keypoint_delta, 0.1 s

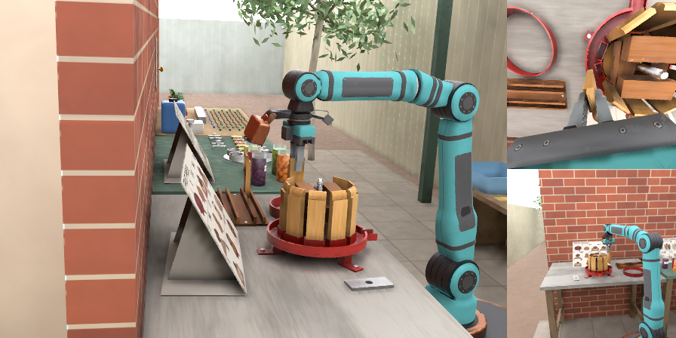R 134 380 1660, -1 100 1, 40 2 -92, 15. Camera 594, 1 23 97, 100 -4 0

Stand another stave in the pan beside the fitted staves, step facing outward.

R515509479505501484496500511
